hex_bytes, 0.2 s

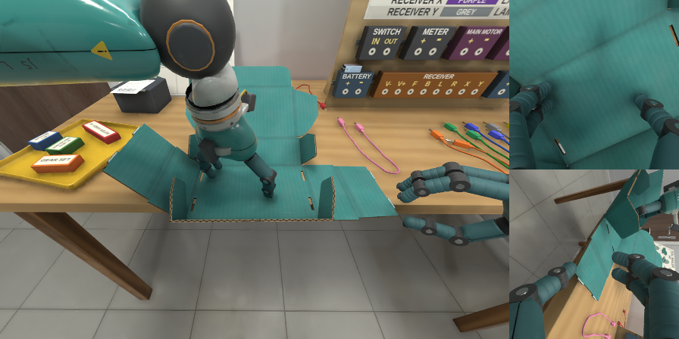R 233 226 168, -79 49 37, -42 -87 26, 44, tips 0 -31 146, 12 30 147, -12 30 147. L -28 245 247, 10 97 24, 87 3 -48, 100, tips 0 59 145, 12 -58 147, -12 -58 146. Base. Head 0 42. Camera 266, 0 67 74, 100 0 0

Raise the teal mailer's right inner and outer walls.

7A370E8897C7807773A7580080080080080080080080080080080080080080080038D800800800800800800800800800800800800800800
